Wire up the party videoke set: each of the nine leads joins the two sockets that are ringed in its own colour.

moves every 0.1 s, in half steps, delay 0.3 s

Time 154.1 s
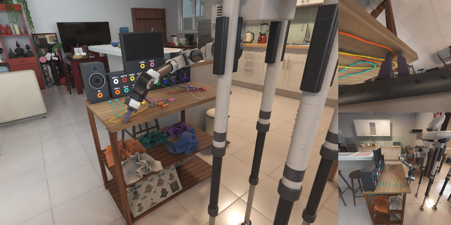C523 R440601463448585494511500401013e525537538

hold
R498504503500502500497
hold
hold
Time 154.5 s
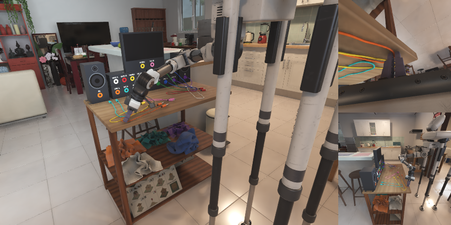C523 R440601463447585494511500401004e524537538

R498502503
R499498504
R500488507503500500505
R503476510
R507464515501500496500e507464510
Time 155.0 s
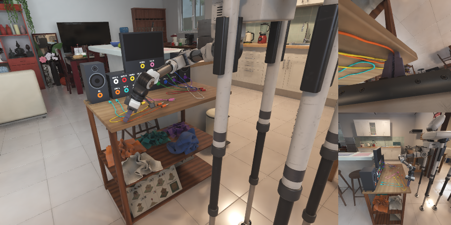C523 R440601463448585494511499401002e525538538

R509454521500500493500e512454514
R507440532500500490505e513444512
R508430540502500487500e518438513
R508418550502500484500e521428512
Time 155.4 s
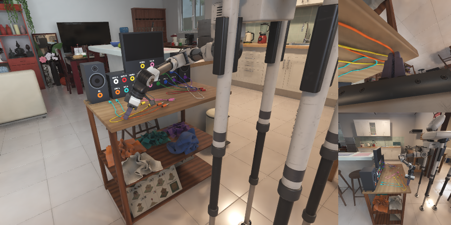C523 R441597465449586495511500401003e525534539

R509414556501500481500
R510412561502502480500
R508406565502500480500
R508404565502500480500e522434501
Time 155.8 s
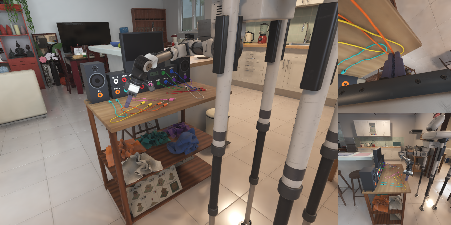C523 R442583472456590496511500401003e529521541

R509404563502500480500
R509406560501496481500
R508410555502492484500
R505414548502486487500e501460491
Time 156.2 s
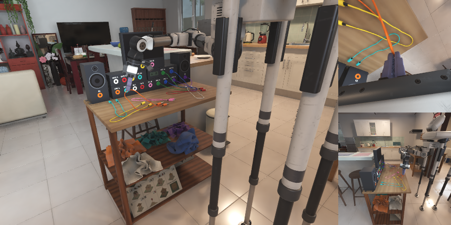C523 R444565485469595497511500401003e534509542

R502416538503480490500e500460490
R501418530503474492500e497466490
R500422524501468496500e496476492
R499424519501464498500e493480493
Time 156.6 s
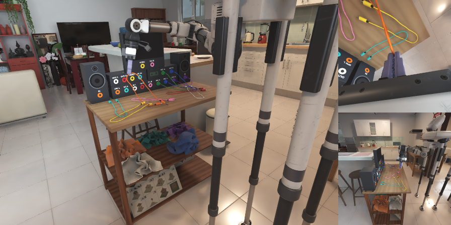C523 R446547496481598497516500401003e536500541

R498426516501462498500e491482491
R498426513500460500500e485480490
R498426513500460500500
R498426513500460500500
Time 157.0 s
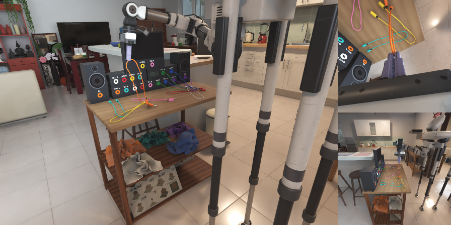C523 R446530502485599494537500407003e535494540

R498426513502460501500
R496426512502460501500e478474482
R495426514502460501500e475472480
R496430512501460498500e475470477
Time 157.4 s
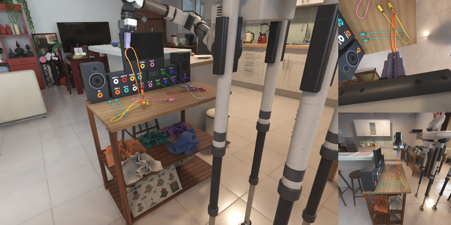C523 R446515505488599490561500421003e532490538

R497436510500464500500
R499446509500470500500
R499456509500476500500
R498466506500482500500
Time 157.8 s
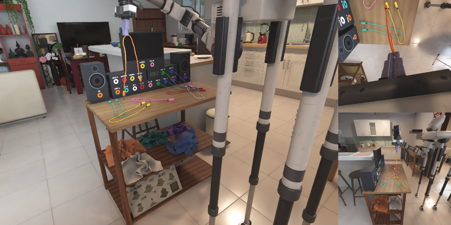C523 R445501507491599487581500441003e528485534

R498478503502488501500e494482488
R499488502e500484493
Re502490497
R500498500500500500500
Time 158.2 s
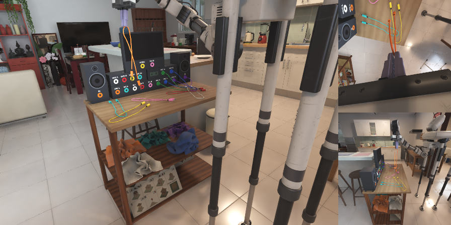C523 R445491509493599485590500457003e523482530

hold
R500500500
hold
hold
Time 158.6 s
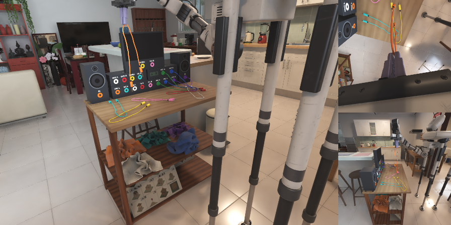C523 R445489509493599486591500459003e524480529

hold
hold
hold
hold
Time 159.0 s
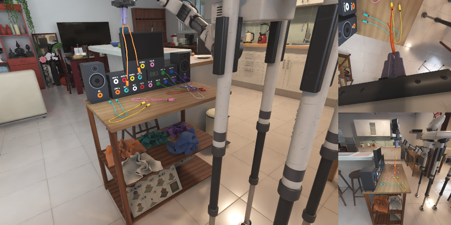C523 R445489509493599486591500459003e524480529

hold
hold
hold
hold
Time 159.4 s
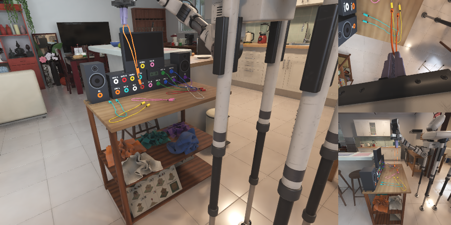C523 R445489509493599486591500459003e524480529

hold
hold
hold
hold
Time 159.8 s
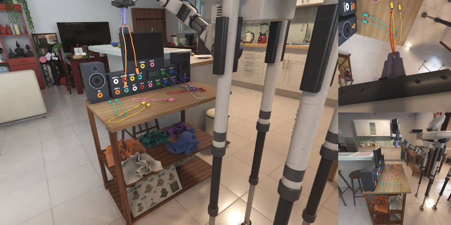C523 R445489509493599486591500459003e524480529

hold
hold
hold
hold
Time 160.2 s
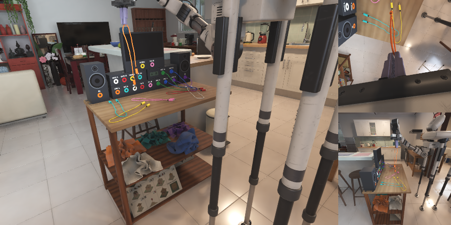C523 R445489509493599486591500459003e524480529

hold
hold
hold
hold
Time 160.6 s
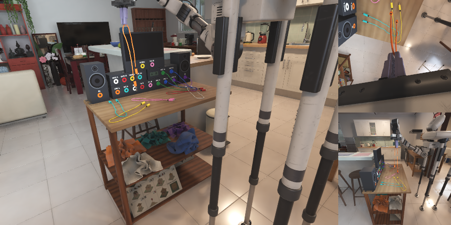C523 R445489509493599486591500459003e524480529

hold
hold
hold
hold
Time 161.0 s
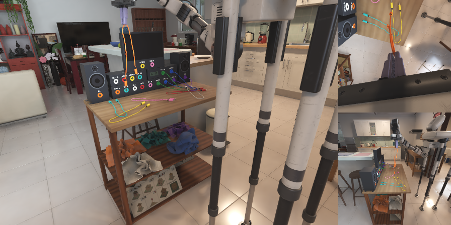C523 R445489509493599486591500459003e524480529

hold
hold
hold
hold
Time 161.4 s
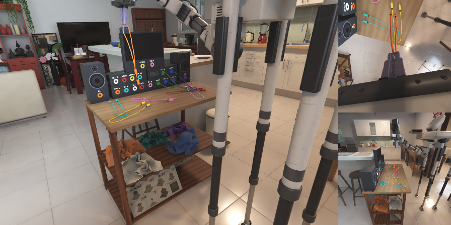C523 R445489509493599486591500459003e524480529

hold
hold
hold
hold
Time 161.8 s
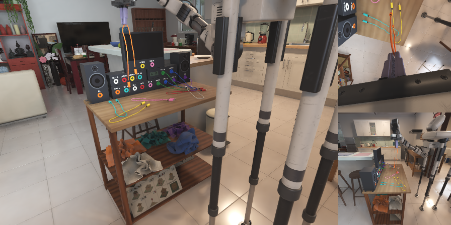C523 R445489509493599486591500459003e524480529

hold
hold
hold
hold
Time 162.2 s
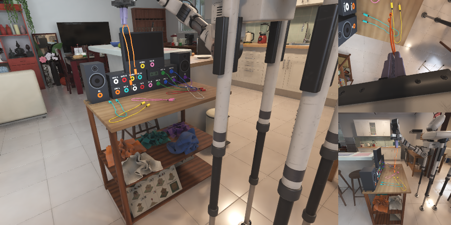C523 R445489509493599486591500459003e524480529

hold
hold
hold
hold
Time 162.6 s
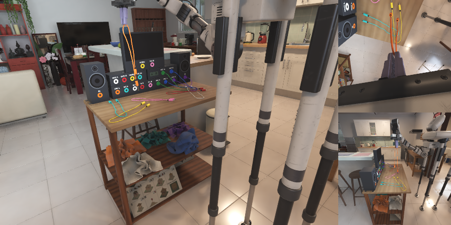C523 R445489509493599486591500459003e524480529

hold
hold
hold
hold
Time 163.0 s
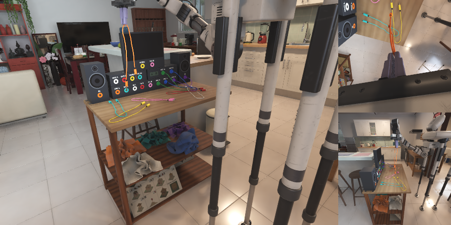C523 R445489509493599486591500459003e524480529

hold
hold
hold
hold
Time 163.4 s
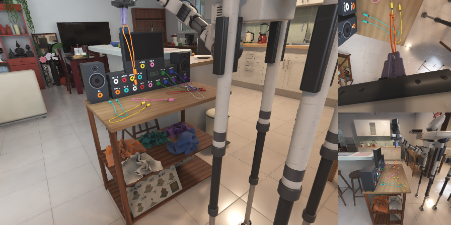C523 R445489509493599486591500459003e524480529

hold
hold
hold
hold
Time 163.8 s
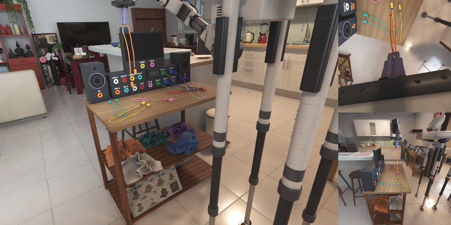C523 R445489509493599486591500459003e524480529

R500500503500496500500
R501500508501494498500e502494497
R504502515501488498500e507490497
R505502523504484498500e510486497
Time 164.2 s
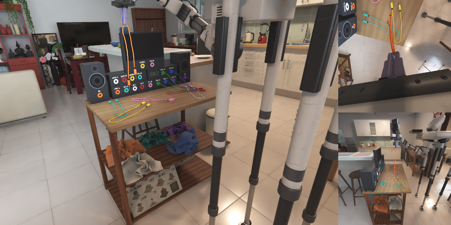C523 R445489509493599486591500459003e524480529

R508502530506478499500e512484497
R509502536508474499500e513482495
R510504544508468499500e513482495
R513504551511464498500e515482496
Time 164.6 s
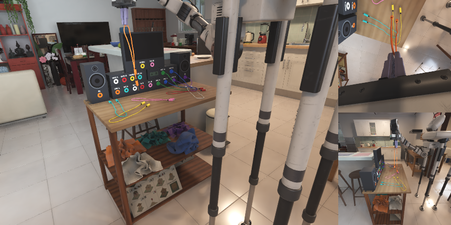C523 R445490512496599486594500466003e525478529

R513506554511460498500e514486498
R513506554510460500500e514490500
R512510553510460500500e514500505
R511514550512460501500e515508510
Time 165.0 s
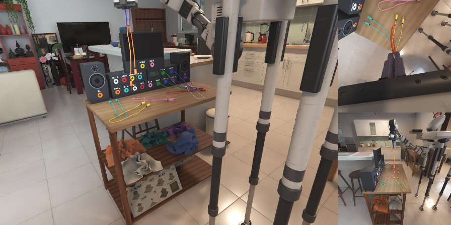C523 R447491520499600491599500487003e527475528

R509520543512458501500e515514513
R509526539510458503500e520516517
R507532535510458503500
R507536532509460504500
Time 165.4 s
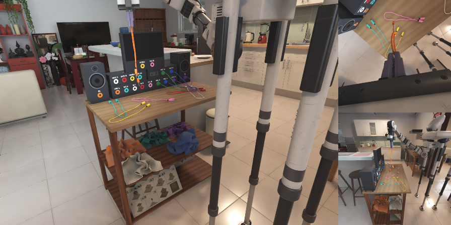C523 R450493531501600498599500515003e530474529

R507540527509460504500
R511542525508462506500
R523544523507466505500
R533548523503470502500e550530526
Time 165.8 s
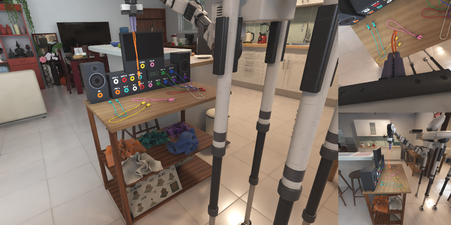C523 R451499538498600505590499543003e534478533

R546550518500476500500e561530524
R559552517498482499500e567534523
R573554515497488498500e578534521
R586556514495492497500e593514510
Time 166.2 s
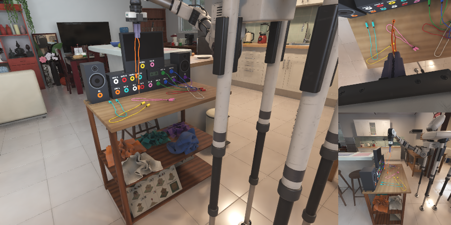C523 R455508543494599508577500564003e542485538

R595558511495496494500e601508503
R601560510493498493500e599524502
R601562510493500493500e597520495
R600566512493502493500e595510487
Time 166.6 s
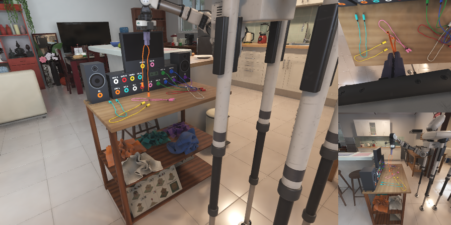C523 R469519546494600506570500571003e558490542

R598568511493502493500e590516483
R595572509493500493500e584534486
R592578509493500493500e576544486
R587580508493500493500e570546484
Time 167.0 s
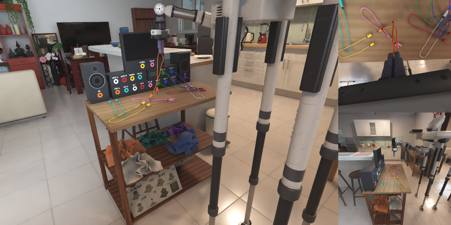C523 R489531548498600502570500571003e578493541

R585584509493500493500e566544480
R580586508493500493500e562544478
R579588510493500493500e555546478
R577586509493500493500e555546475
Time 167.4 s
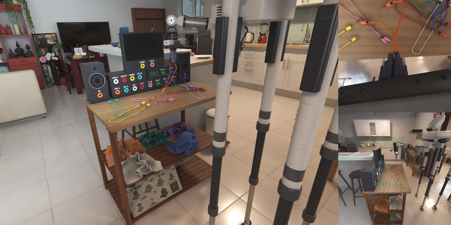C523 R508546550503600497570500571003e594501537

R577584509493500493500e551540473
R576580507493500493500
R574578506496500492500
R573576508496500492500
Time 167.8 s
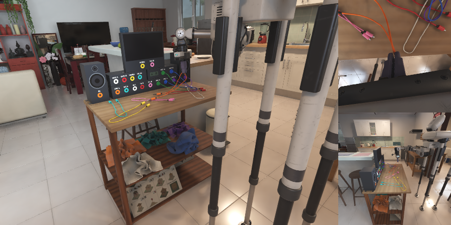C523 R522562551507599492570500571003e606511533

R571572507493500493500e536526474
R569568507493500493500
R560562506495500494500
R553554506496500495500
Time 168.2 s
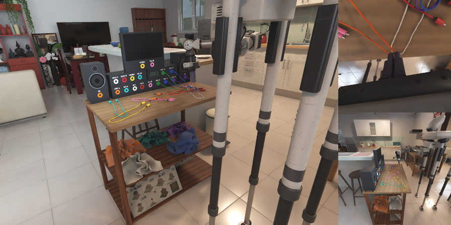C523 R539580552513598488570500571003e615519527

R544544504496500495500
R534534504
R525524503
R516514502498500499500
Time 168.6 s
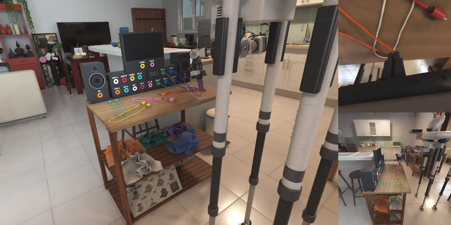C523 R551593554517597483570500571003e621523522

R507506500
R502502501
hold
hold
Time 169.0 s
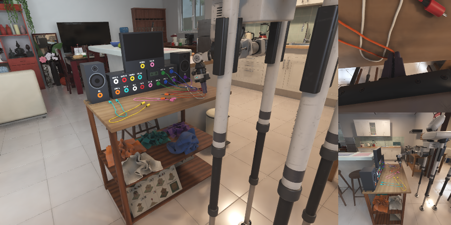C523 R556598554518597482570500571003e623526520

R500500500500500500523
hold
hold
hold
hold
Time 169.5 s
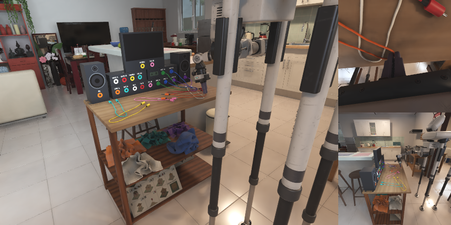C523 R557598554518597482570500571003e623526520

hold
hold
R499496502
R497492500501500498500
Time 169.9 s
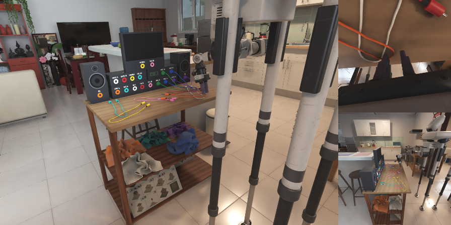C523 R557598554518597481570500571026e623526520

R493484503
R490478503500504500500
R483470503498512499500e490484510
R477468501498518499500e484480516
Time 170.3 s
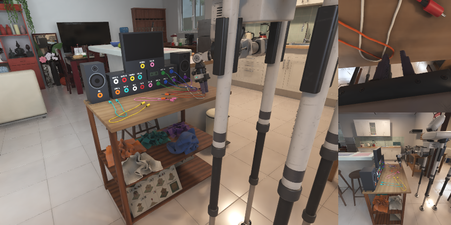C523 R556597554519597482570499571026e622525520

R468466500497524498500
R463470496497530498500
R459472495497538498500
R456480493497540498500
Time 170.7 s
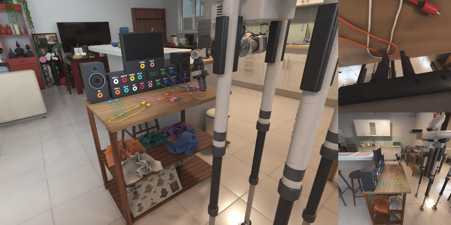C523 R553592555518596480576499565026e620522522

R454484492494542498500
R454488492494542498500
R454492492494542498500e483504513
R453496491496542499500e481504513
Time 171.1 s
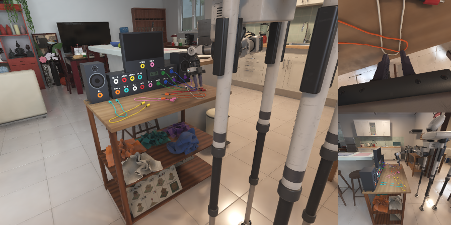C523 R544586554514595473590499543026e616522526

R451498490496542499500e485504511
R451502490494542501500e486510510
R451500490494542501500
R451498490494542501500
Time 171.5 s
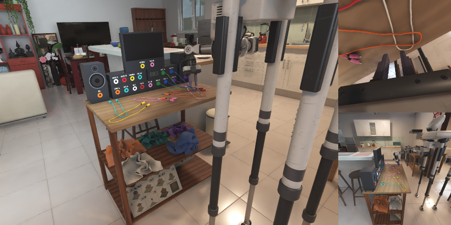C523 R535585552506594466599499515026e612523529

R451502490494542501500
R451502490496542502500
R451502490495542504500e496506502
R452500488495540504500e496504502
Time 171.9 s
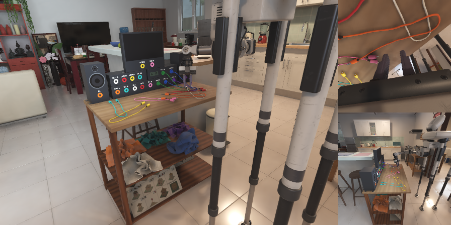C523 R525585550495593463599499486026e609525531

R452498488495540504500
R450500487495542504500
R450500487495542504500
R450500487495542504500
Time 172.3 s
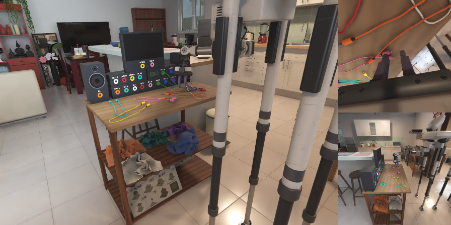C523 R516585548484591462592500461026e607527532

R450500487497542505500e497504500
R450500487497542505500
R453502486497542505500
R455506487497542505500
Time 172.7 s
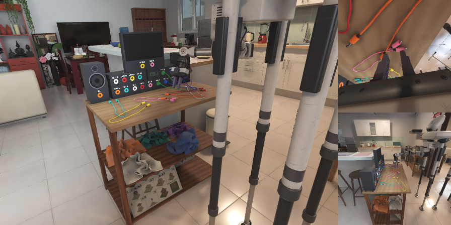C523 R505585545470589466575500434026e607530532

R461510489497542505500
R465516490497540505500
R474522491498540506500e503506495
R480526493499538504500
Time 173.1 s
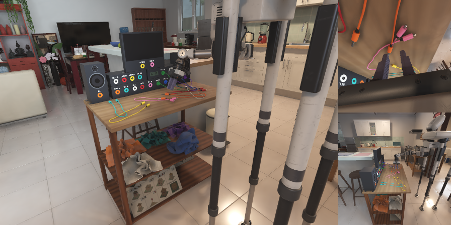C523 R496586542459588475552500415026e607531532

R486524495499534504500
R489520495499528504500
R493516495500520503500
R497512498500512503500
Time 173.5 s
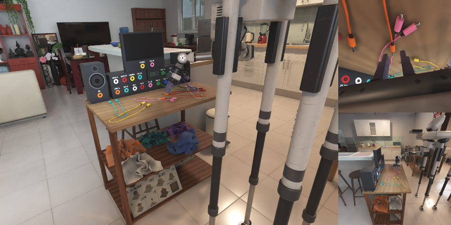C523 R491590541451586486527500404026e608533531

R498506499499506502500
R500502500
hold
hold
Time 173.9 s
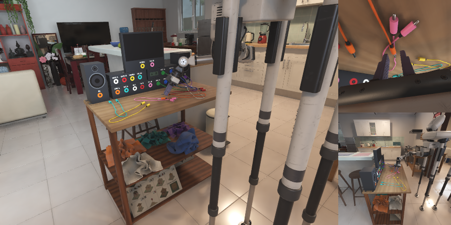C523 R489593540448585493515500401026e609535530

R496510502501500498492
R490518503
R483528503
R480532503
R484526501502500501500
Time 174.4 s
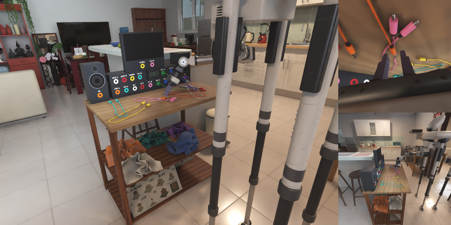C523 R489594540448585492514500401026e609536530

R488518499
hold
hold
hold
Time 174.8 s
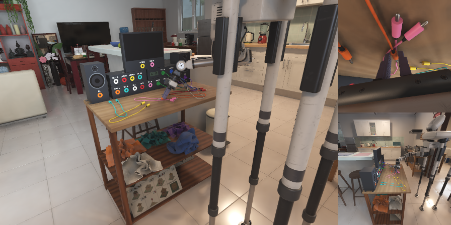C523 R486599541448585493514500401018e605539531

R500502500500500500482
hold
hold
hold
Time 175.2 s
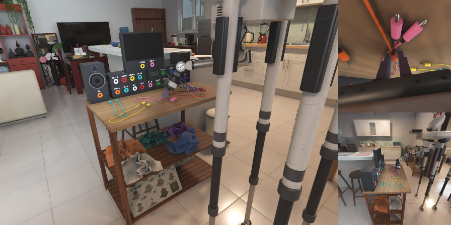C523 R485600541448585493514501401018e605540531

hold
hold
R500500500
R503496500
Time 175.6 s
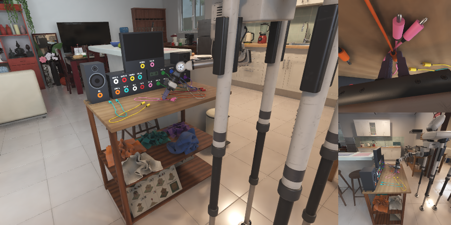C523 R485600541448585493514501401012e605540531

R500486500498502499500e502484504
R494474501500506500500
R484464501500510500500
R474456499500516500500
